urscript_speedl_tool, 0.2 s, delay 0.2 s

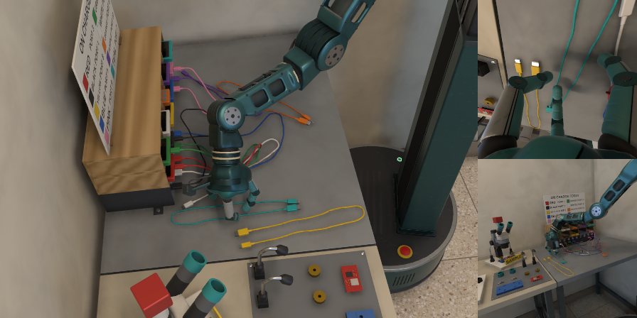R -67 1025 666, 10 99 -8, 17 6 98, 59, tips 0 -18 153, 67 39 153, -16 9 153. Base. Camera 1058, -5 78 62, 100 6 0

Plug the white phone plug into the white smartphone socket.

speedl(in_tool([-0.038, -0.066, 0.009, 0.00, 0.00, 0.00]), a=5)
rq_move(153)
set_thumb([0.000, 0.000, 0.000])
set_index([0.000, 0.000, 0.000])
set_middle([0.000, 0.000, 0.000])
set_base([0.000, 0.000, 0.00])
